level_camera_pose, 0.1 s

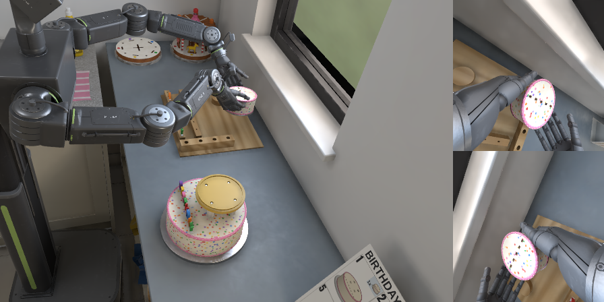R 135 822 1245, 29 28 91, 49 78 -39, 16, tips 58 74 72, 26 99 98, 4 105 104, -16 100 99, -36 84 85. L 133 822 1307, 26 27 -93, -51 -78 -37, 16, tips 58 -74 73, 26 -99 98, 5 -105 104, -17 -99 99, -37 -85 85. Base. Camera 1909, 8 67 74, 99 -12 0
R534706561529528591549578461016t500500500i500500500m500500500r500500500l500500500 L533705577526527407449422463016t500500500i500500500m500500500r500500500l500500500 B500500500

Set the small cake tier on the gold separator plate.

R533698562528526592550578462001i500500501m501487505 L533698576525526407449422465001i500501500m500515505r500499500
